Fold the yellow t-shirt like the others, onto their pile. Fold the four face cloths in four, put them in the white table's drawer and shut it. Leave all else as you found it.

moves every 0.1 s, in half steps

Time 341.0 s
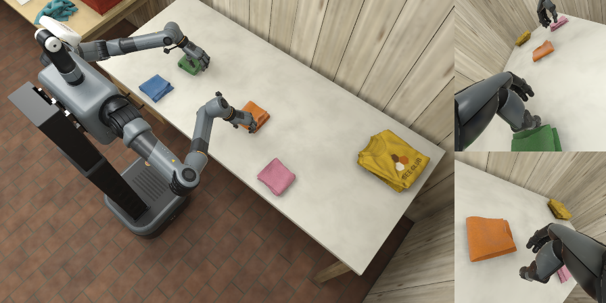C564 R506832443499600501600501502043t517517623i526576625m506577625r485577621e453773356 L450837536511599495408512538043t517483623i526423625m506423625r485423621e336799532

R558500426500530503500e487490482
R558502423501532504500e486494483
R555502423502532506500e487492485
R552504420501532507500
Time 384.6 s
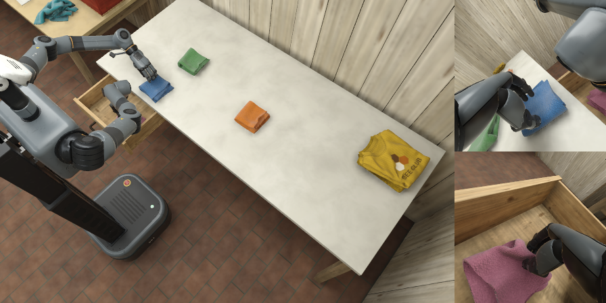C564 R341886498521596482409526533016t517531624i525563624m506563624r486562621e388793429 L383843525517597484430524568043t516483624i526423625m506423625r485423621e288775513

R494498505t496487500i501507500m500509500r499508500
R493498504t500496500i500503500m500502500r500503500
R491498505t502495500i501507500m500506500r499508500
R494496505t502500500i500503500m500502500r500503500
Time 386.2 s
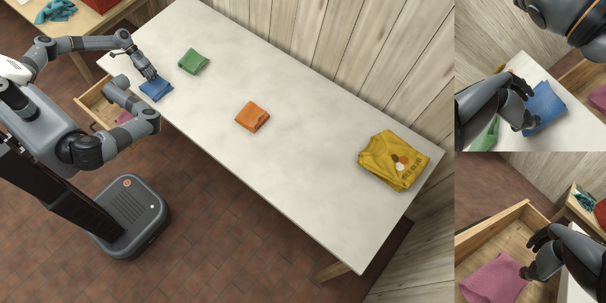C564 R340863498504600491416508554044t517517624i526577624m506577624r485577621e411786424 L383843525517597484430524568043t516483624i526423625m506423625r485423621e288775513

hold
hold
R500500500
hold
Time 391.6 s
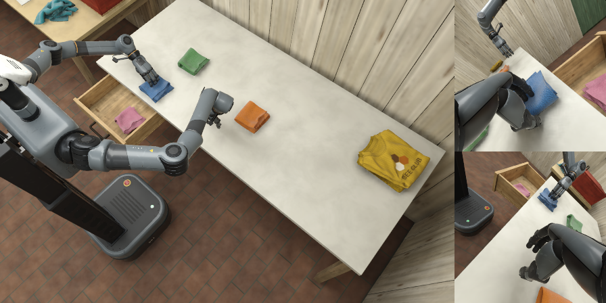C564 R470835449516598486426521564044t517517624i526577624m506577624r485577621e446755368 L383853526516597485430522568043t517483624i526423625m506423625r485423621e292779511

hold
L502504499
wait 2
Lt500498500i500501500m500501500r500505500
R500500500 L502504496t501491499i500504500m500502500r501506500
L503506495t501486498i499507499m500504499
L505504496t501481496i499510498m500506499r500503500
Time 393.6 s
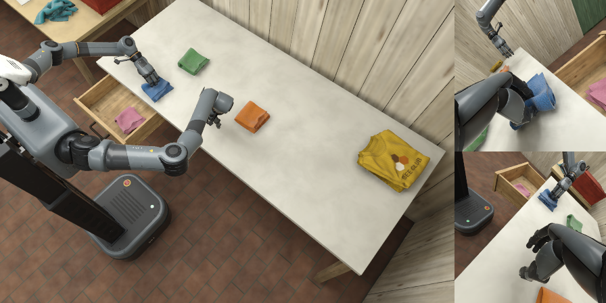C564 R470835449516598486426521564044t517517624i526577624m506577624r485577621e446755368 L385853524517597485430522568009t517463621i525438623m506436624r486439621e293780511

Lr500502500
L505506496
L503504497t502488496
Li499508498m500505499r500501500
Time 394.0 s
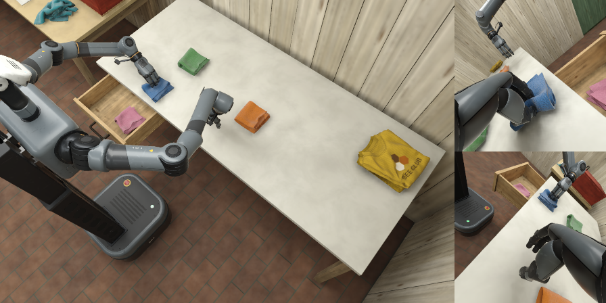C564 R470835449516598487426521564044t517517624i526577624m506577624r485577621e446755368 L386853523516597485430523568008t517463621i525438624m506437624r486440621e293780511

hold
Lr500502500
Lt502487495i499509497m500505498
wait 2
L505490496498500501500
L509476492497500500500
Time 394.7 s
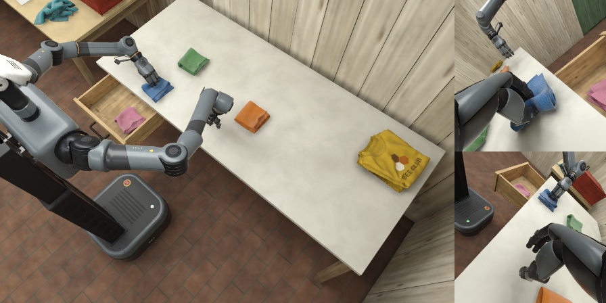C564 R470835449516598486426521564044t517517624i526577624m506577624r485577621e446755368 L386852523516597484430523568008t517463621i525439624m506438624r486441622e293779511

L511464488t501487496
L511454488497498497500
L508446491496498495500
L503442492495500497500t501487495m500506498
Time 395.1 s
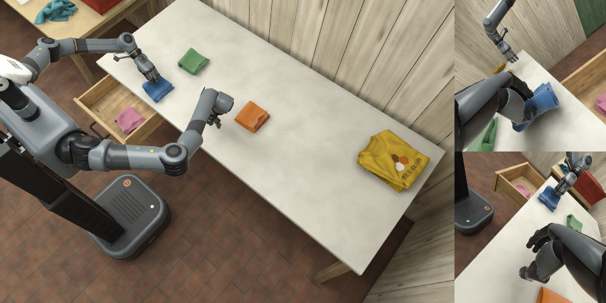C564 R470835449516598486426521564044t517517624i526577624m506577624r485577621e446755368 L388843520518597482430525567007t517462622i525439624m506437624r486442622e291776513

L500440494495500497500i499509497r500501499
L498440491495498494500
L494444490495498494500t501487495m500506498
L491450489495498494500
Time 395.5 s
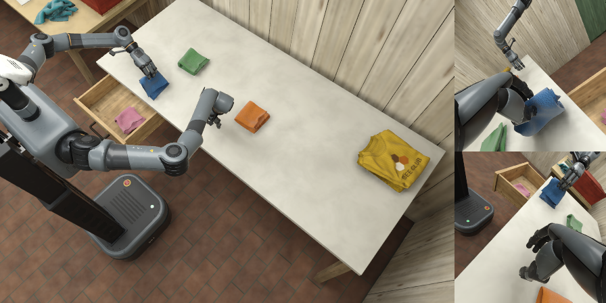C564 R470836449516598486426521564044t517517624i526577624m506577624r485577621e446755368 L388830518522595479430530565007t517462622i525439624m506437624r486442621e286771514

L492456491495500494500
L493466492495500497500
L496480495
hold
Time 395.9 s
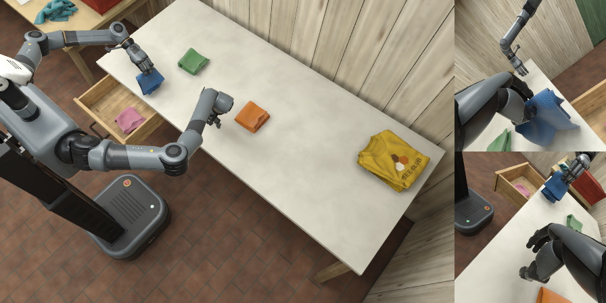C564 R470835449516598486426521564044t517517624i526577624m506577624r485577621e446755368 L387823517524594477431534564007t517462622i525439624m506437624r486442621e282769515

hold
hold
hold
hold
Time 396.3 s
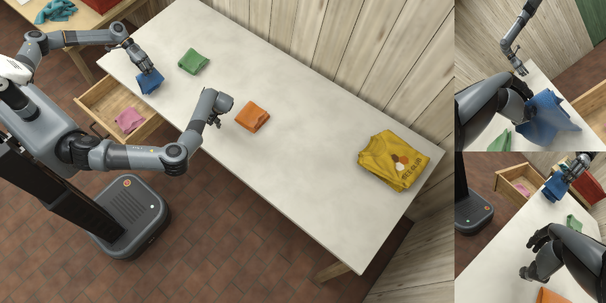C564 R470835449516598486426521564044t517517624i526577624m506577624r485577621e446755368 L387823517524594476431534564007t517462622i525439624m506437624r486442621e282769515

hold
hold
hold
hold
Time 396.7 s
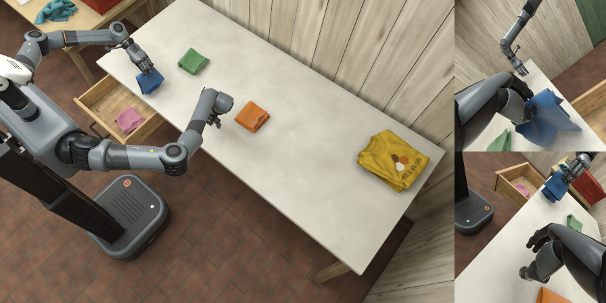C564 R470835449516598486426521564044t517517624i526577624m506577624r485577621e446755368 L387823517524594476431534564007t517462622i525439624m506437624r486442621e282769515

hold
hold
hold
hold
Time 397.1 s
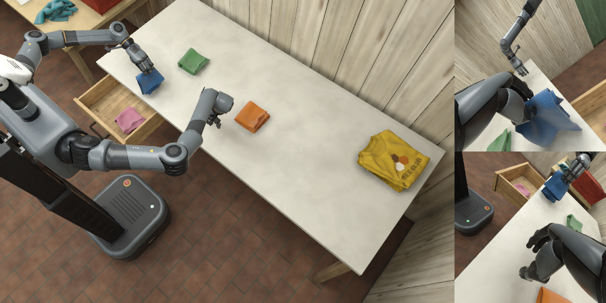C564 R470835449516598486426521564044t517517624i526577624m506577624r485577621e446755368 L387823517524594476431534564007t517462622i525439624m506437624r486442621e282769515

hold
hold
L488490495497500497500
L475482493496498493500
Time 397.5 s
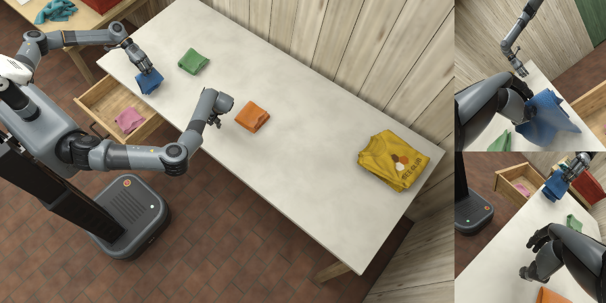C564 R471836449516598486426521564044t517517624i526577624m506577624r485577621e446755368 L385821516525594476431535563007t517462622i525439624m506437624r486442621e281768514

L467478489496498493500
L460480487495498494500
L456486486495498494500
L453494485495498494500
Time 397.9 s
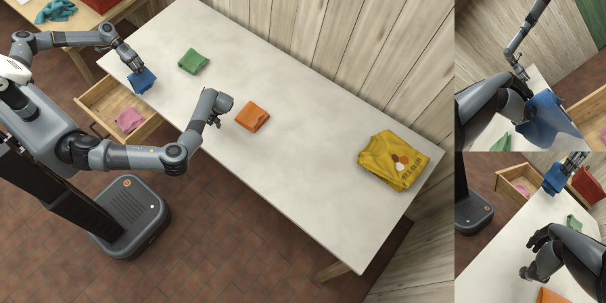C564 R470835449516598486426521564044t517517624i526577624m506577624r485577621e446755368 L378818514530592474432540561007t517462621i525439624m506437624r486442621e270766513

L449498484495500494500
L440500480495500494500
L435502480495500494500
L432502480493500495500
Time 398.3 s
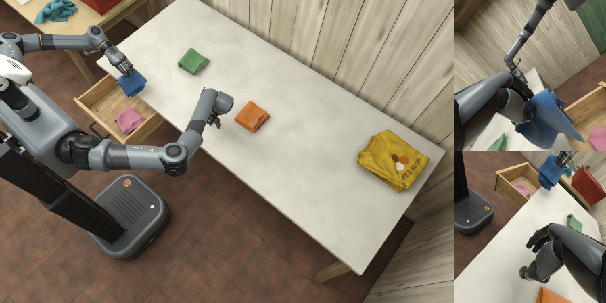C564 R470835449516598486426521564044t517517624i526577624m506577624r485577621e446755368 L364818509535589470433546559007t517462621i525439624m506437625r486442621e258764508

L429504479493500495500
L430506481495500494500
L433508484495500494500
L432512485493500495500
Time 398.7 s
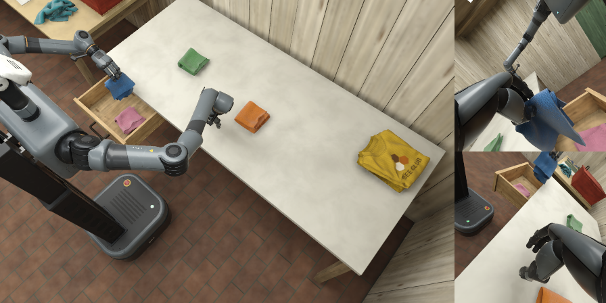C564 R470835449516598486426521564044t517517624i526577624m506577624r485577621e446755368 L349819506539586467435551557007t517462621i525439624m506437625r486442621e247758502

L431528488493500495500
L434546491495500494500
L444560493493500492500
L458568497493500492500
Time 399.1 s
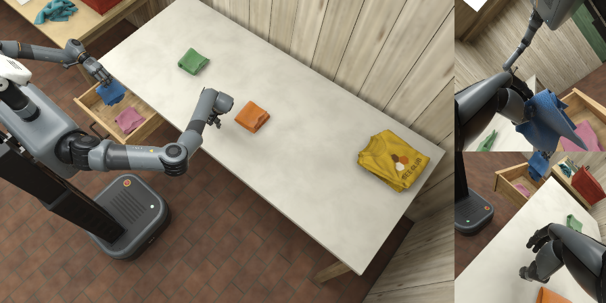C564 R470835449516598487426521564044t517517624i526577624m506577624r485577621e446755368 L336829504543582463438557554007t517462621i525439624m506437625r486442621e241757498

L476570497
L489570499
L494572500
L498570501
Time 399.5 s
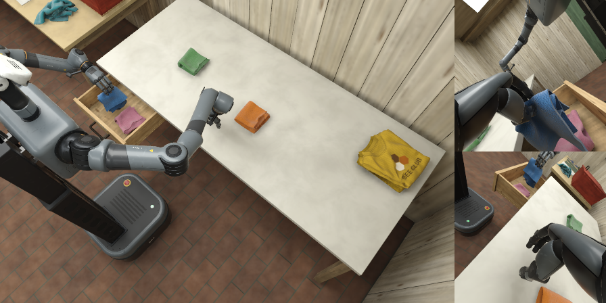C564 R470835449516598486426521564044t517517624i526577624m506577624r485577621e446755368 L333845504544582462438558554007t517461621i525439624m506437625r486442621e243767497

L497566500
L497560503
L494552505505500506500
L489544509509500511500
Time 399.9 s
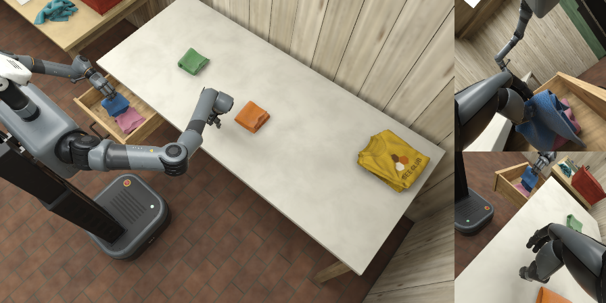C564 R470835449516598486426521564044t517517624i526577624m506577624r485577621e446755368 L332857505542584464437555555007t517462621i525439624m506437625r486442621e246776497

L482536516511500512500
L479532518511500512500
L477526520511500512500
L478522517509500511500
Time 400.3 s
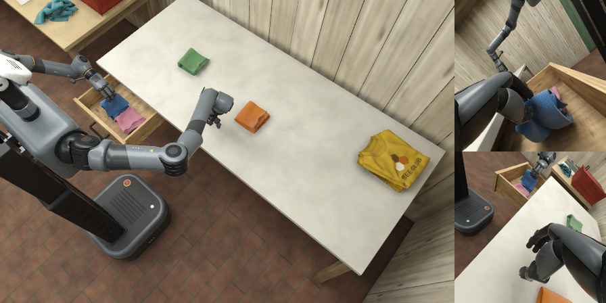C564 R470835449516598486426521564044t517517624i526577624m506577624r485577621e446755368 L328864508535589470433546558007t517462621i525439624m506437625r486442621e247777497

L485512513
L494504505503500503500
hold
hold
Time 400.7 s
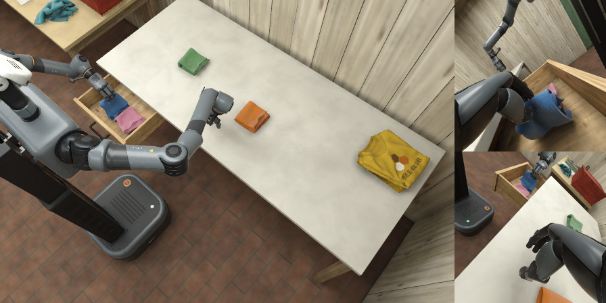C564 R470835449516598486426521564044t517517624i526577624m506577624r485577621e446755368 L326865510532591472432542559007t517462622i525439624m506437624r486442621e247776498

hold
hold
L497504503503500503500
L492508507507500508500
L489512509511500512500
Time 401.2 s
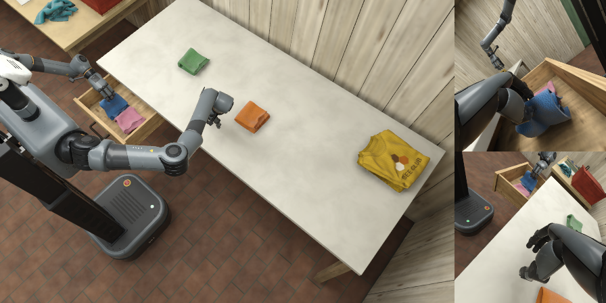C564 R470835449516598486426521564044t517517624i526577624m506577624r485577621e446755368 L325867511529592475430538561007t517462622i525439624m506437624r486443621e247776498

L489514509512500514500t502486495
L486518512513500515500
L486520512514500517500
L486522512516500518500
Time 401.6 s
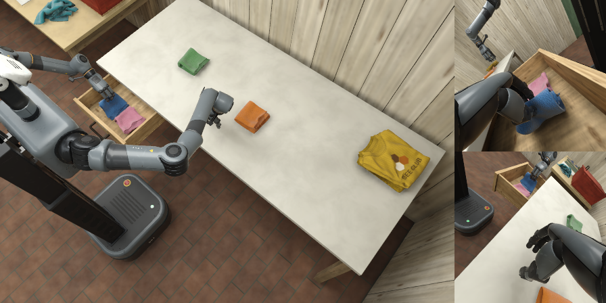C564 R470835449516598486426521564044t517517624i526577624m506577624r485577621e446755368 L322871514518597485427523564007t517463622i525440624m506438624r486443621e247773499

L485524513517500520500
L485524513517500520500r500501500
L486526512517500520500
L489526512516500518500
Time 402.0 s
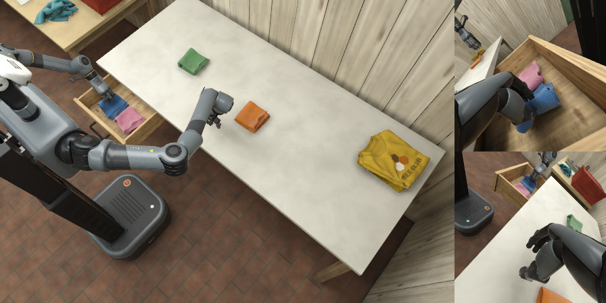C564 R470835449516598486426521564044t517517624i526577624m506577624r485577621e446755368 L319877517504600497425504566007t517463622i525440623m506438624r487443621e249771500

L489526509514500517500
L491526508514500517500
L492524507513500515500
L494520505510500512500
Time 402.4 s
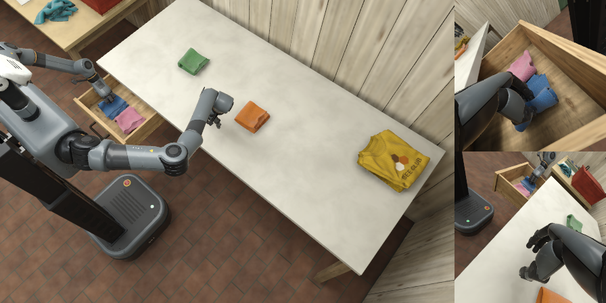C564 R470835449516598486426521564044t517517624i526577624m506577624r485577621e446755368 L317882519492599507425489565007t517463622i525441623m506439624r487443621e251771502

L495518504508500509500i499508498
L497510500505500506500
L500502500m500505499
L500500500t502484494
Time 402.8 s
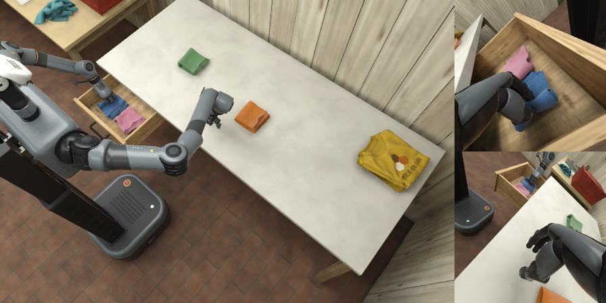C564 R470835449516598486426521564044t517517624i526577624m506577624r485577621e446755368 L316884519489599511425484565007t517464623i525441624m506439624r487443621e252771503

Li499508497
Lt502483494m500505498r500501500
hold
Lt501490497i500503499m500501499r500497501
Lt500503500i501495501m500495501r499490501
Lt500512501i501489501m500491501r499488500
Lt500514501i501489501m500491501r499488500
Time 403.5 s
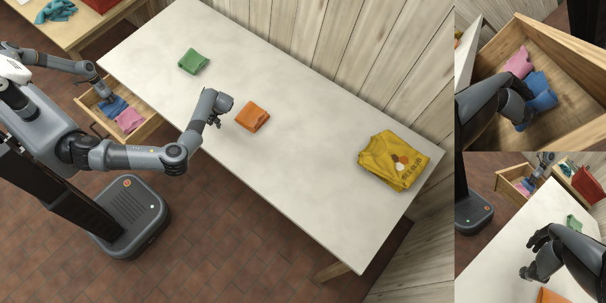C564 R470835449516598486426521564044t517517624i526577624m506577624r485577621e446755368 L316884519489599510425485565015t517467623i525436624m506435625r486436621e252772503

Lt500512500i501492500m500494500
Lt500505500i500497500
Lt500501500r500499500
Lt500501500i500499500m500498500r500498500
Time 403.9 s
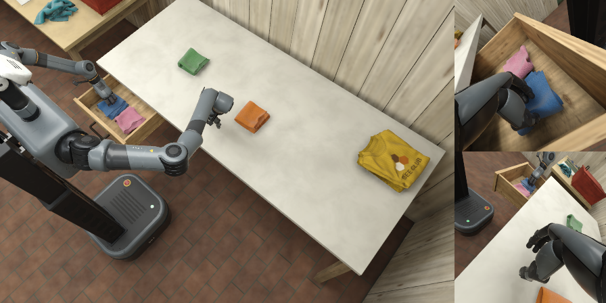C564 R470835449516598486426521564044t517517624i526577624m506577624r485577621e446755368 L316884519489599510425485565032t517478623i526429625m506429625r485429621e252772503

L500498500t500502500i500497500m500497500r500497500
L500494500
L500490500t500505500i500495500m500495500r500495500
L498486501t500503500i500498500m500498500r500498500
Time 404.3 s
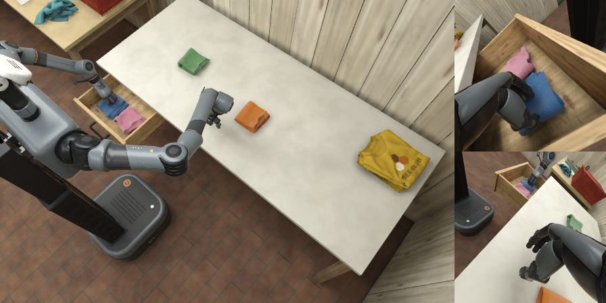C564 R470835449516598486426521564044t517517624i526577624m506577624r485577621e446755368 L316883519489599510425485565040t517481623i526425625m506425625r485425621e252771503

L497480503t500505500i500496500m500496500r500496500
L497472503
L500462500
L500450500t500499500i500501500m500501500r500501500
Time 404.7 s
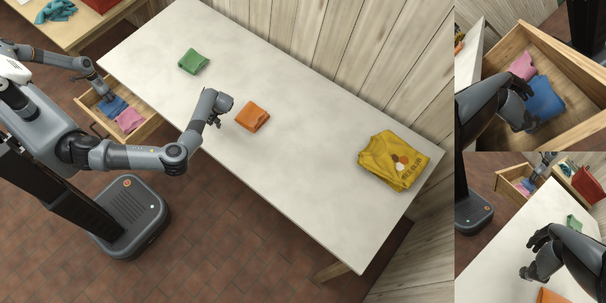C564 R470835449516598486426521564044t517517624i526577624m506577624r485577621e446755368 L316876520489599511425484565046t517485623i526422625m506422625r485422621e250766503

L503440497496500495500i500501500m500501500r500501500
L506434495492500494500
L509432489488500489500
L515432490487500485500
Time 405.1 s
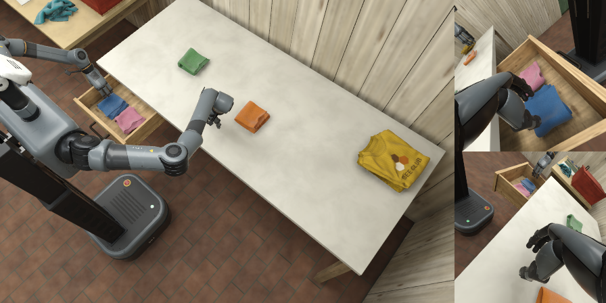C564 R470835449516598486426521564044t517517624i526577624m506577624r485577621e446755368 L317862518495600505425493565044t517483623i526423625m506423625r485423621e246758502

L518438487484500482500
L519448489484500482500
L513470494489500488500
hold
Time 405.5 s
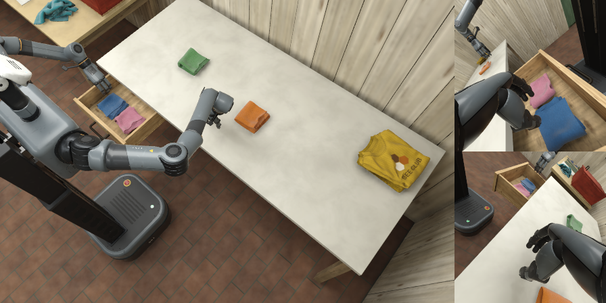C564 R470835449516598486426521564044t517517624i526577624m506577624r485577621e446755368 L321853516505600496425506566043t517483623i526423625m506423625r485423621e244754500

L502500499
hold
L502498499
L513488499497498497500
L527476500t500501500
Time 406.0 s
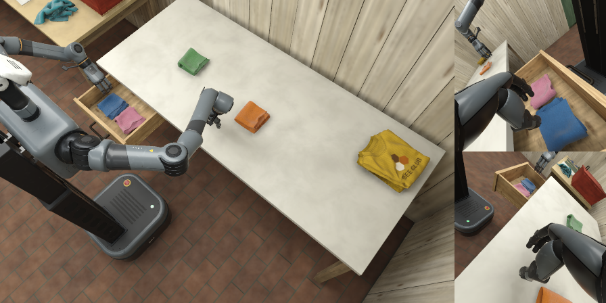C564 R470835449516598486426521564044t517517624i526577624m506577624r485577621e446755368 L322852516506600495424508565043t517483623i526423625m506423625r485423621e244754500

L535466501496498495500
L541462501496498495500i500499500m500499500r500499500
L548462503495498494500
L554462504495498494500t500501500e519504515
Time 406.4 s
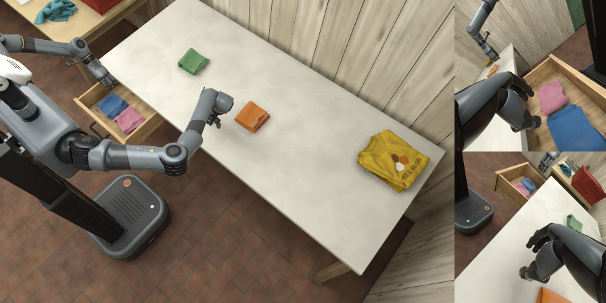C564 R470835449516598486426521564044t517517624i526577624m506577624r485577621e446755368 L331844516509599492424512564045t517484623i526422625m506422625r485422621e246754502

L558466505495496494500e522508516
L560472508495496494500e524514516
L567482510495496494500
L571490512496496495500t500501500i500499500m500499500r500499500
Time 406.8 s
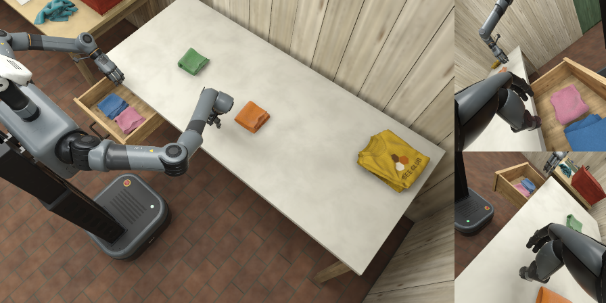C564 R470835449516598487426521564044t517517624i526577624m506577624r485577621e446755368 L344838517514598488423518561046t517484623i526422625m506422625r485422621e252757506

L574492515499496496500
L577494518499496496500
L578494520497496497500
L578494520499496498500t500501500i500499500r500499500
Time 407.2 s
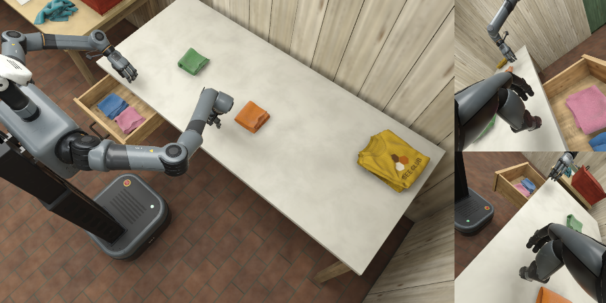C564 R470835449516598486426521564044t517517624i526577624m506577624r485577621e446755368 L361837521516598487422521558047t517485623i526421625m506421625r485421621e263764510

L579494521500496497500
L578496522499496496500
L575496525499494496500
L572498525m500499500
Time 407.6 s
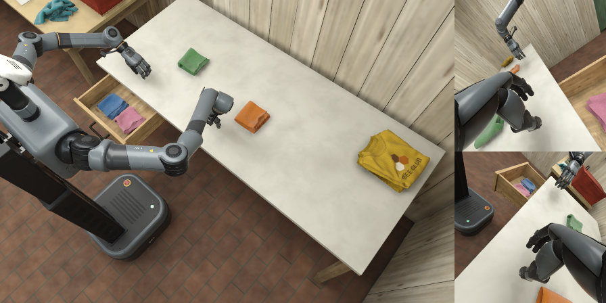C564 R470835449516598486426521564044t517517624i526577624m506577624r485577621e446755368 L378836526519597486420523556048t517486623i527421625m506421625r485421621e277769514

L569498525500496497500
L566498524499496496500
L561498524
L557498522500496497500t500501500
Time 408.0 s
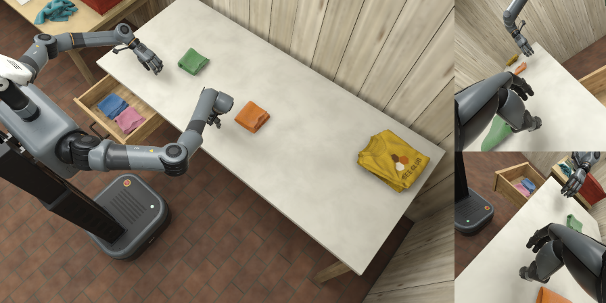C564 R470835449516598486426521564044t517517624i526577624m506577624r485577621e446755368 L391835531521597485420525554049t517486623i527421625m506420625r485420621e292773514

L550498520
L540500516
L523500509
L508498503500498500500
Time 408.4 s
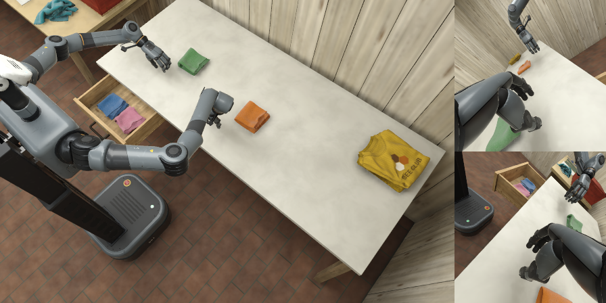C564 R470836449516598486426521564044t517517624i526577624m506577624r485577621e446755368 L401835534522597486419526553049t516486623i527421625m506420625r485420621e302774513

hold
hold
hold
hold
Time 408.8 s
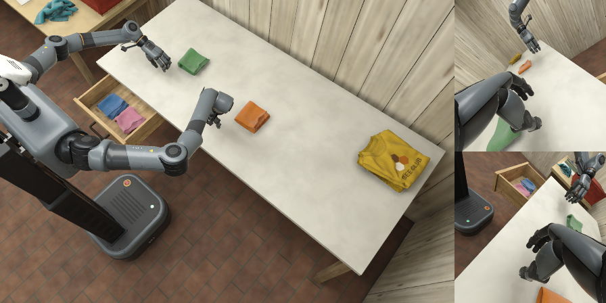C564 R470835449516598486426521564044t517517624i526577624m506577624r485577621e446755368 L401835535522597486419526552049t516486623i527421625m506420625r485420621e302774513

B503500500
B513500500
B527500500
B541500500
